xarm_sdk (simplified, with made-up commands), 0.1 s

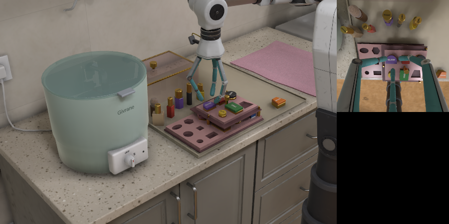R 457 -60 95, 0 0 -100, -62 -78 0, 40, tips 0 -26 199, 23 13 200, -23 13 200. Base. Camera -387 1062 879, 58 -63 -51, -75 -66 -4
arm.set_servo_cartesian([456.6, -59.9, 95.2, -179.8, -0.1, -38.4])
arm.set_gripper_position(196)
arm.move_thumb(0.0, -26.3, 199.2)
arm.move_index(23.2, 13.3, 199.9)
arm.move_middle(-23.0, 13.2, 199.7)
base.move(0.0, 0.0, 0.0)

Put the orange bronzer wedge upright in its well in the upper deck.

arm.set_servo_cartesian([433.6, -100.7, 129.2, -179.8, 0.0, -38.3])
arm.set_gripper_position(197)
arm.move_thumb(0.0, -26.6, 199.1)
arm.move_index(23.5, 13.6, 200.0)
arm.move_middle(-23.4, 13.3, 199.8)
base.move(0.1, -0.1, 0.0)
